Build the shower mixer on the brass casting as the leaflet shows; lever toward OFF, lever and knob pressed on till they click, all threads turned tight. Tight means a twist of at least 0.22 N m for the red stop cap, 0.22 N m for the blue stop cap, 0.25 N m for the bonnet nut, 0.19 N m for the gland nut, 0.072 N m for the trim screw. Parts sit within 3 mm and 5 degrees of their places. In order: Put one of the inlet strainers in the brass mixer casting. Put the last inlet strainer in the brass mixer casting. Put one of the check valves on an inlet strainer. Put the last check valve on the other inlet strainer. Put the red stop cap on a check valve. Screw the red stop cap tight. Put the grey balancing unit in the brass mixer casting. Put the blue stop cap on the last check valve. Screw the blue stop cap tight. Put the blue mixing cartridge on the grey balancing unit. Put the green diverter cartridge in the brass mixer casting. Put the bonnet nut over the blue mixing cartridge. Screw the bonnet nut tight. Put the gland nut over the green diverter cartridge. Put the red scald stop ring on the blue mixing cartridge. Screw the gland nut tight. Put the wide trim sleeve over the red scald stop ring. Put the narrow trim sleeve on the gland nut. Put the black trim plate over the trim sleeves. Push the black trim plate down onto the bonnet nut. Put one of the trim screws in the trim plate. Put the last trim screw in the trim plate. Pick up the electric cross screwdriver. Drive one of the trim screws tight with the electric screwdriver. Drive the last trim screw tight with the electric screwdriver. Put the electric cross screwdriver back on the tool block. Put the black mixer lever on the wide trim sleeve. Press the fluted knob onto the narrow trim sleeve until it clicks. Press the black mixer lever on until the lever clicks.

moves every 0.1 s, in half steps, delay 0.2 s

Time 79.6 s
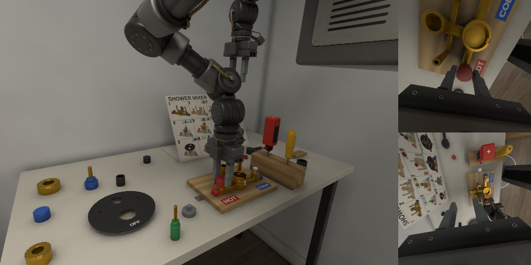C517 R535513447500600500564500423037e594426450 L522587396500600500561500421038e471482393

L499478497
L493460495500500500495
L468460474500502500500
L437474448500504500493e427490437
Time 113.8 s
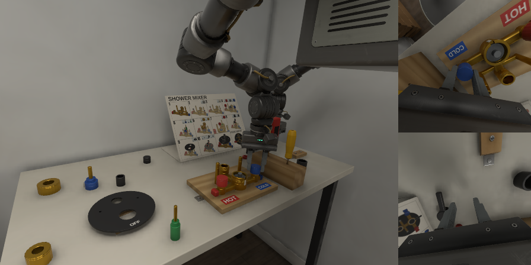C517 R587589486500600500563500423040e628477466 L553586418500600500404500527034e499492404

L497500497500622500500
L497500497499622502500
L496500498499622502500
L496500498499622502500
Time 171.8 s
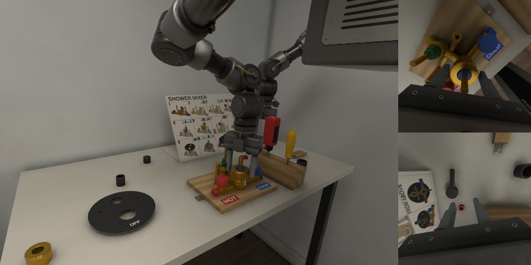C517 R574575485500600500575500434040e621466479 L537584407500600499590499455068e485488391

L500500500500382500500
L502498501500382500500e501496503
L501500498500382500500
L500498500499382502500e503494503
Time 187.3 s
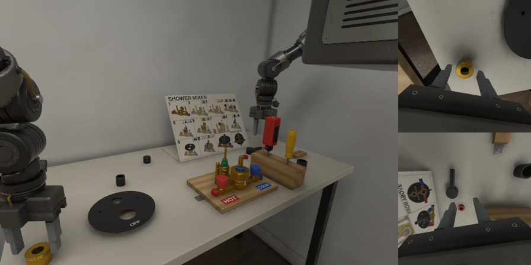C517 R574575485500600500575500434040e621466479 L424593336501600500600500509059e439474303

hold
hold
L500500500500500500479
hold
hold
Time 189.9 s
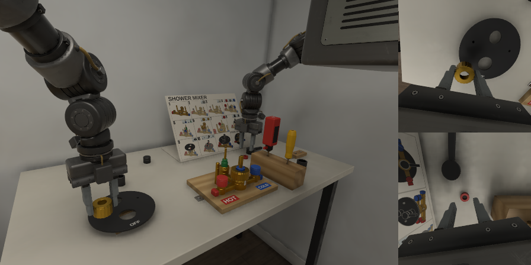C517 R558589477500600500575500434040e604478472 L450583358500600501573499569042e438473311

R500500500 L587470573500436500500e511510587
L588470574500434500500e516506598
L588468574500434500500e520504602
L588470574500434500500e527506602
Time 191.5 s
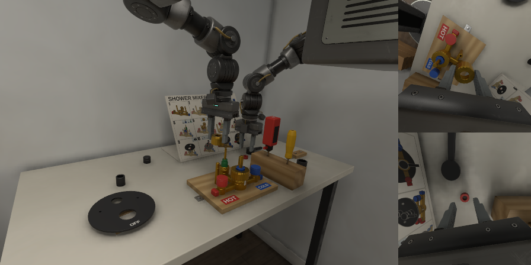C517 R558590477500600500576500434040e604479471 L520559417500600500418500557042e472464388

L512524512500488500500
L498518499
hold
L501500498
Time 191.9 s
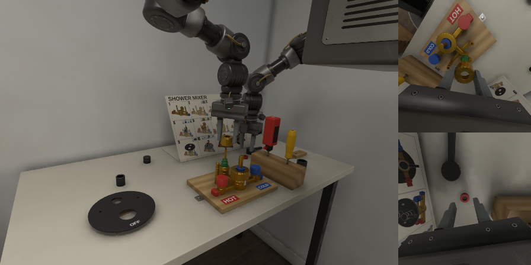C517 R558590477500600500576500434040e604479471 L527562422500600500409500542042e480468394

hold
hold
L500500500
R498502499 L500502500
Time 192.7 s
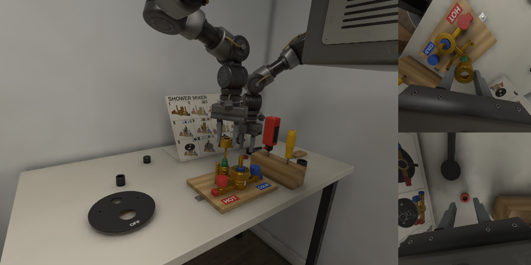C517 R558591477500600500576500434040e603480471 L527565422500600500409499542042e480469394

R500536500 L498556499
R498524499500500500481 L498554499
R500512500 L500546500
L501536498e509520499
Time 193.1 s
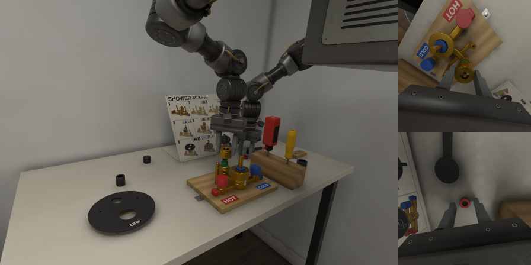C517 R558598477500600500576500434040e602485468 L527575422500600500409500542042e482476393

L500524500
L500516500
L502512501
R500500500500500500495 L500510500500506500500
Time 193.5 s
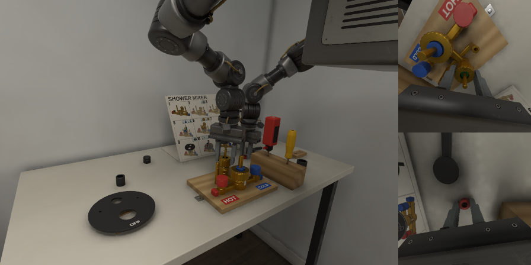C517 R558599477500600500576500434025e601487468 L527582422500600500409499542042e484481393

L501506498500546500500
L501504498500588500500
R500500500 L501504498500616500500e511470515
L501504498500622500500
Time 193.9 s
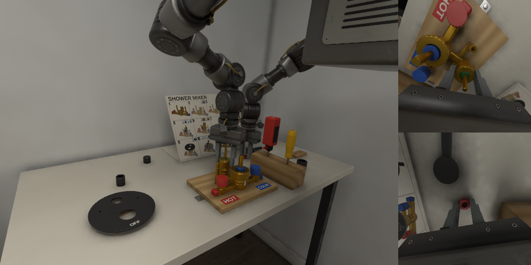C517 R558599477500600500576500434025e601487468 L527583422500600500419499558042e484481393

L501504498500622500500
L501504498500622500500e508490508
L501504498500620500500e502502501
L501504498500622500500e499508497
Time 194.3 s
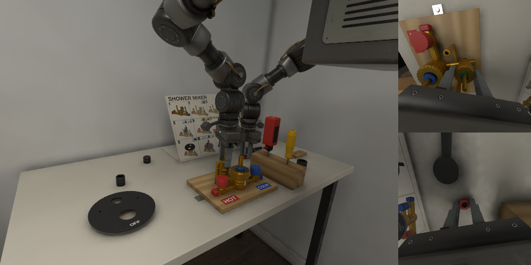C517 R558599477500600500575500434025e601487467 L527583422500600501477499597042e486475396

L501504498500622500500e502502501
L501504498500622500500e502504501
L502504496500622500500e502502501
L502504496500622500500e502502501
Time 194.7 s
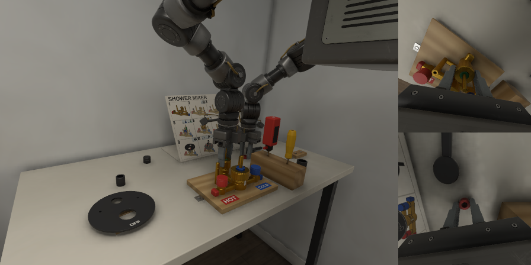C517 R558599477500600500575500434025e601487467 L527583422501600500556499583042e486475396

L502504496500622500500e504502502
L502504496500622500500e504504502
L502504496500622500500e501508498
L502504496500622500500e501508498
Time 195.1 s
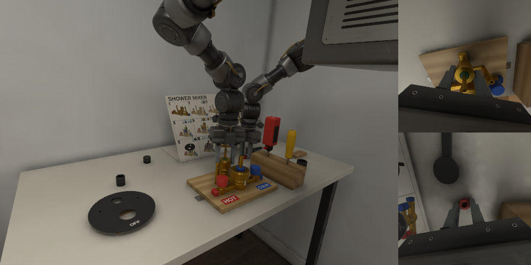C517 R558599477500600500575500434025e601487468 L527583423501600500600499506042e487474396

L500504496500622500500
L499504497500622500500e502502501
L499504497500622500500e499510497
L499504497500620500500e502504501
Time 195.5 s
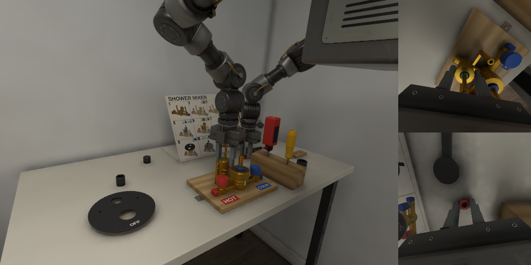C517 R558599477500600500575500434025e601487467 L527583422500600500572499430042e487474396

L499504497500620500500e504502502
L499504497502624501500
L499504497502622501500
L499504497500616500500
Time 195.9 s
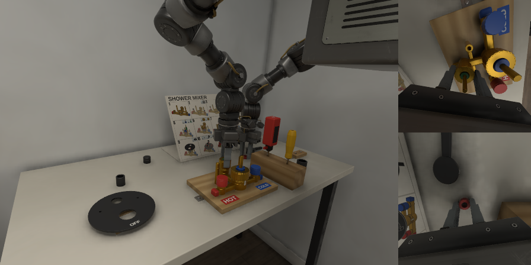C517 R558599477500600500576500434025e601487468 L527583422500600499508499400042e487474397

L499504497500574500500
L499504497500534500500
hold
hold
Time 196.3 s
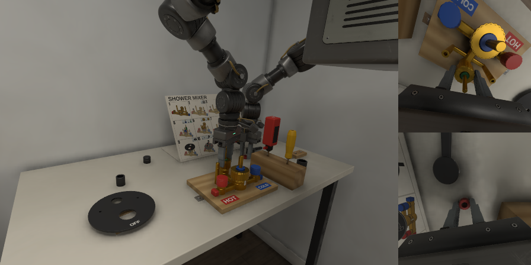C517 R558599477500600500576500434025e601487467 L527583422500600500439500421042e490470399

L500500500
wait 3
L500500500500500500510
L500500500500500500509
hold
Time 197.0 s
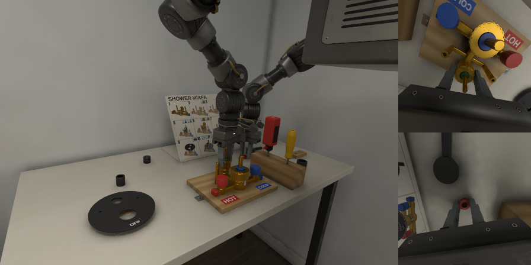C517 R558599477500600500576500434025e601487468 L527583422500600500438500422042e490470399

hold
L500500500500496500500
L501500498500464500500
L499502497500422500500
L499504497500392500500
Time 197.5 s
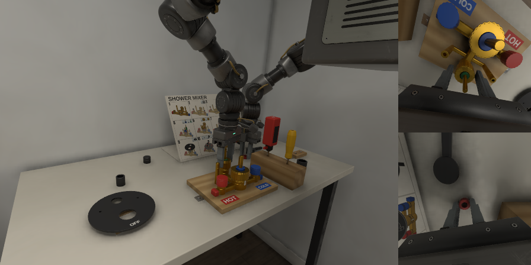C517 R558599477500600500576500434025e601487468 L527583422500600500438500421051e490470399

L498502499500384500500
L500500500500386500500
L502498501500386500500
L500500500500386500500
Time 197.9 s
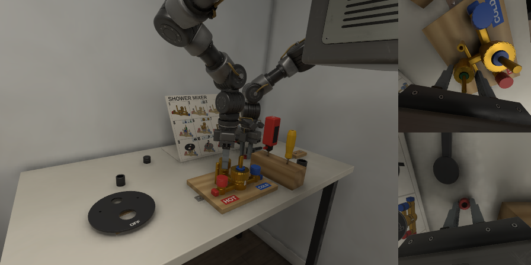C517 R558599477500600500576500434025e601487468 L527584422500600500497500400051e487476396

L501500498500384500500
L500500500500384500500
L502500501500384500500
L500500500500384500500
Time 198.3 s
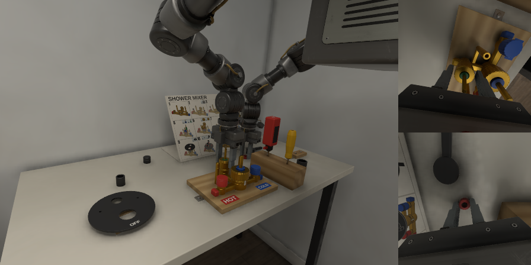C517 R558599477500600500576500434025e601487468 L527583422500600499569499427051e484482392

L500500500500384500500
L500500500500384500500e496522488
L501500498500384500500e499506497
L500498500500384500500
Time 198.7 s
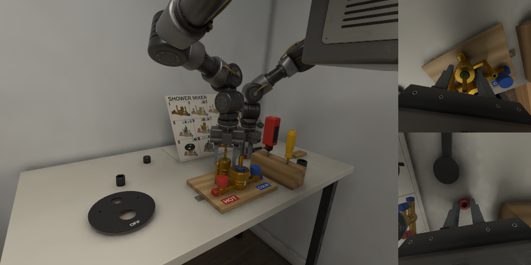C517 R558599477500600500576500434025e601487468 L527583422501600500600499498051e483489389

L500498500500384500500e500498500
L500500500500382500500e501496503
L500500500500384500500e502492505
L501500498500384500500e502502501
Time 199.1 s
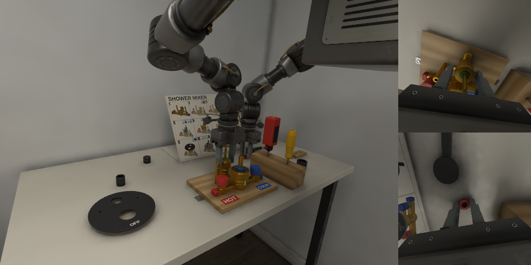C517 R558599477500600500575500434025e601487468 L527583422501600500571499571051e482490388

L500498500500386500500e502500501
L500500500500384500500e502502501
L500498500500384500500e502500501
L500498500500384500500e501496503
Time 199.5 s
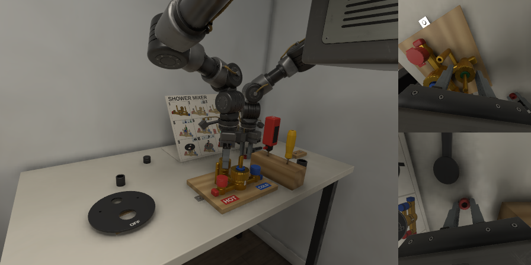C517 R558599477500600500575500434025e601487467 L527583422500600501499499600051e483490388

L500498500500384500500e502500501
L500500500500382500500e501498503
L500500500500384500486e500500500
L500500500500386500500e501494503
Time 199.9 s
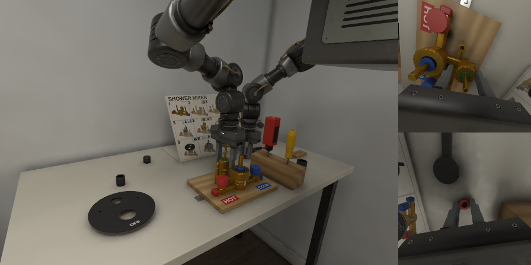C517 R558599477500600500576500434025e601487467 L527583422500600501428499569051e483489389

L500500500500386500500
L500498500500418500500e500508496
hold
L500500500500524500500
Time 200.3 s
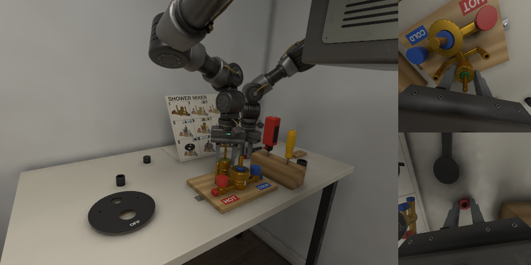C517 R558599477500600500575500434025e601487467 L527583422499600500400499507042e483490389

L500500500500578500494
L500500500500610500500e500466515
L500500500500618500500
L500500500500618500500
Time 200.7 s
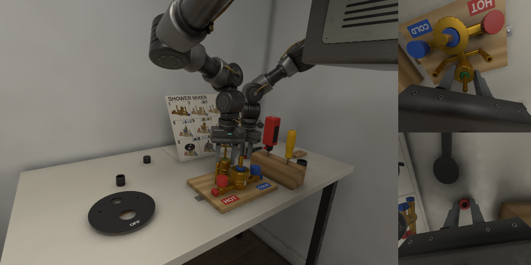C517 R558599477500600500575500434025e601487467 L527583422499600500400499504042e483489389

L500500500500620500500
L500500500500620500500
L500500500500620500500
L501500498500618500500
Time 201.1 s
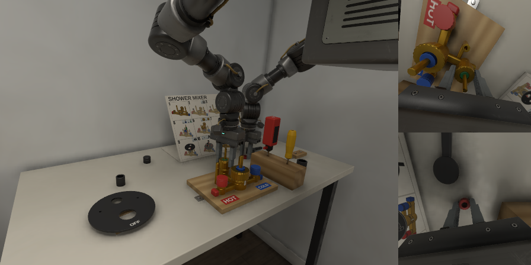C517 R558599477500600500576500434025e601487467 L527583422500600501434499575042e484483392

L501500498500618500500
L501500498500620500500
L501500498500620500500
L501500498499620502500e510490508
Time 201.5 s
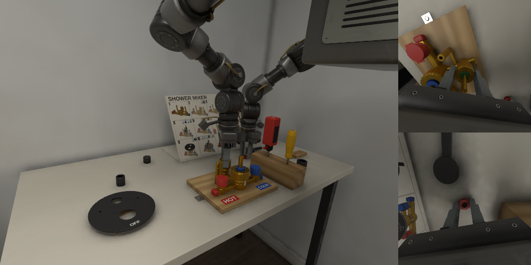C517 R558599477500600500576500434025e601487467 L527583422500600501510499600042e485477395

L501500498499618502500e499506497
L501500498500620500500
L501500498500618500500e502502501
L501500498499620502500e504502502
